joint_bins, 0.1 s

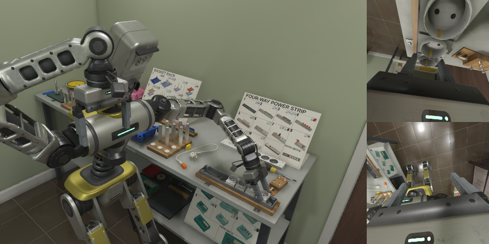R joints 164 40 -115 96 -33 111 -125, 280 -194 471, 0 0 -100, 0 -100 0, 110. L joints 55 71 -67 103 57 -56 -141, 509 370 51, 53 1 -85, -2 100 0, 52. Torso joints 376. Base. Camera 775 -523 793, -55 70 -45, 77 64 5

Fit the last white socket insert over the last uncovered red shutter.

129 129 128 129 128 128 128 255 129 130 129 131 129 126 128 145 128 128 128 128
